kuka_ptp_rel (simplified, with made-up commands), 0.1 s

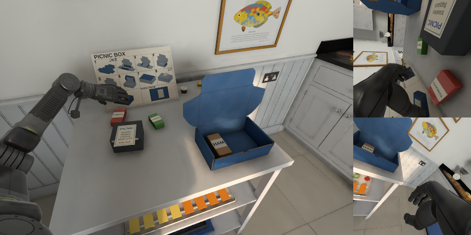R joints 31 74 -24 135 56 -63 37, 415 -261 1002, 20 6 -98, 93 30 21, 29, tips 15 25 124, 21 69 125, 4 69 125, -12 69 122, -27 72 109. L joints 32 66 -8 67 95 -60 -97, 537 598 971, 57 32 -76, -51 86 -2, 84, tips 15 3 124, 21 -96 125, 4 -96 125, -13 -97 122, -28 -97 106. Torso joints 297. Base. Head 27 37. Camera 87 41 1400, 69 36 -63, 45 -89 -2

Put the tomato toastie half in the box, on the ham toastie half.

R: PTP_REL {A1 0.04, A2 -0.05, A3 -0.02, A4 -0.01, A5 -0.01, A6 -0.04, A7 -0.01}
R: GRIP(29.5)
L: PTP_REL {A1 0.15, A2 -0.07, A3 -0.02, A4 -0.19, A5 -0.05, A6 -0.09, A7 -0.11}
